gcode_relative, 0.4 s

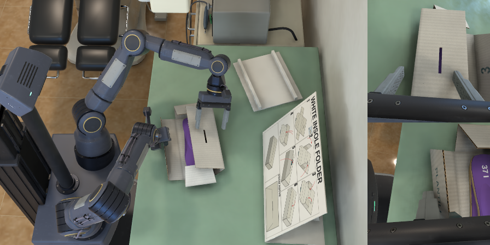R 334 111 19, 13 43 -89, 97 15 21, 0. L 521 140 69, -15 -62 -77, -94 -15 30, 90. Base. Camera 530 -840 1602, -6 54 -84, 100 3 -5

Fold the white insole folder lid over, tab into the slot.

T1 G91 G1 X0.3 Y0.4 Z-0.3 A0.0 B0.0 C0.0 S0.1
T2 G91 G1 X-6.5 Y-3.0 Z-3.8 A-0.3 B1.8 C0.2 S77.9
